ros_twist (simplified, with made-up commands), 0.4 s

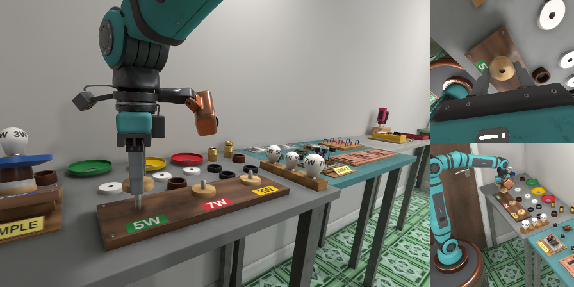R 602 168 829, 1 0 -100, 96 -26 1, 53. Camera 226 237 978, 84 -50 -21, -50 -87 5

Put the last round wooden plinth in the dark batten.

twist: {linear: {x: 0.002, y: 0.001, z: -0.032}, angular: {x: 0.01, y: 0.03, z: 0.00}}
gripper: {position: 0.047}
